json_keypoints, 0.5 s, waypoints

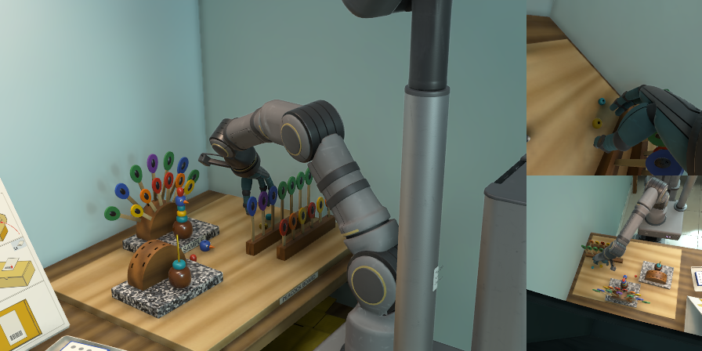R 511 -250 82, 0 1 -100, 1 -100 -1, 48, tips 13 9 105, 18 69 106, 4 69 105. Base. Camera -407 950 717, 56 -75 -35, -81 -59 -2
{"arm": {"points": [511.0, -250.4, 202.1, 510.1, -215.7, 82.3, 511.0, -283.6, 81.9], "thumb": [12.6, 8.9, 104.7], "index": [17.8, 69.3, 105.6], "middle": [3.8, 69.5, 105.0]}, "base": [0.0, 0.0, 0.000]}

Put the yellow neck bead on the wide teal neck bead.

{"arm": {"points": [508.1, -266.2, 196.3, 508.3, -232.2, 76.3, 508.2, -300.0, 76.2], "thumb": [13.0, 9.4, 104.6], "index": [17.7, 69.6, 105.6], "middle": [3.8, 69.7, 105.7]}, "base": [0.0, -0.1, 0.000]}
